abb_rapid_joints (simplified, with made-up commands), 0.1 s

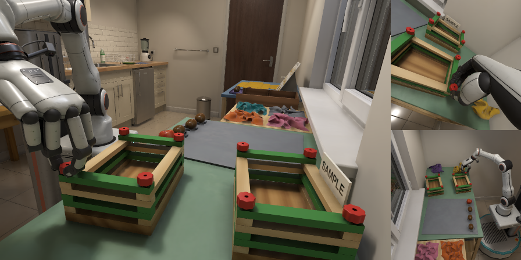R joints 72 20 82 15 75 -94, 368 -544 128, 0 1 -100, 98 -20 0, 16, tips 16 47 176, 35 83 178, 8 85 178, -14 61 79, -31 59 72. Torso joints 347. Base. Camera 689 -908 347, -18 93 -32, 98 20 4
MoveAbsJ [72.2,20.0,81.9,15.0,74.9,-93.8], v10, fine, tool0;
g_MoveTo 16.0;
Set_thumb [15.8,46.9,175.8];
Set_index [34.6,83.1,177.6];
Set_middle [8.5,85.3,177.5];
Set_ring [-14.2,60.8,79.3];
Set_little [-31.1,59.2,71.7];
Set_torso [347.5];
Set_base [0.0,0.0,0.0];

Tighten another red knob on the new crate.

MoveAbsJ [71.2,16.3,86.9,16.1,65.8,-82.4], v200, fine, tool0;
g_MoveTo 1.0;
Set_thumb [28.8,82.9,161.8];
Set_index [30.6,66.1,171.6];
Set_middle [7.5,67.3,169.5];
Set_ring [-14.8,60.4,79.5];
Set_little [-30.5,59.2,71.7];
Set_base [0.0,-0.2,0.0];
